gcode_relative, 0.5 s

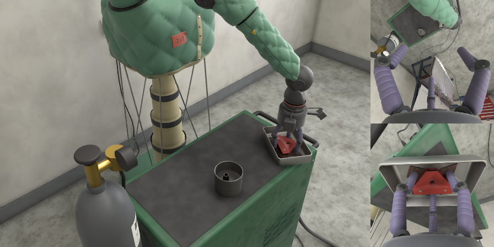R 601 38 763, 0 0 -100, 100 -6 0, 66. L 565 -88 1343, 0 0 -100, 0 100 0, 102. Camera 1037 -742 1510, -61 50 -61, 66 75 -4

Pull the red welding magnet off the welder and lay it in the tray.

T1 G91 G1 X0.1 Y-0.4 Z95.7 A0.1 B-0.2 C0.0 S79.6
